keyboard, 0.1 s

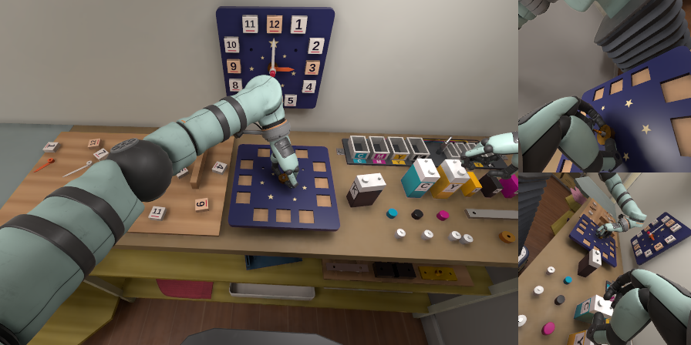R 430 388 296, 0 100 1, -89 0 45, 13, tips 14 22 91, 15 57 91, 5 37 62. L 55 489 352, 1 100 -1, -58 1 82, 11, tips 15 -23 90, 15 -55 91, 5 -38 52. Base. Head 3 44. Camera 542, -1 79 61, 100 1 0

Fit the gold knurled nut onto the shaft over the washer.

L> x11
